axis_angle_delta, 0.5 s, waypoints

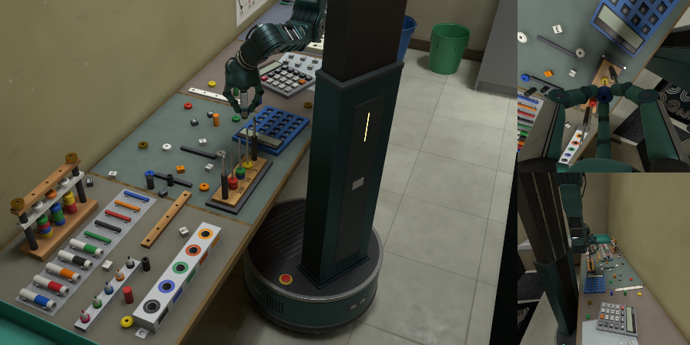R 8 300 195, 4 -4 -100, -88 -47 -1, 22, tips 0 -18 152, 18 10 152, -16 9 152. Base. Camera -1043 999 1008, 63 -45 -63, -58 -82 0

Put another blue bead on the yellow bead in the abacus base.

position: -3.6 1.7 -1.9; rotation: -0.06 0.32 0.94 2.1; gripper: 0.7; thumb: 0.0 1.2 -0.6; index: -1.5 -0.9 -0.8; middle: 1.5 -0.9 -0.8
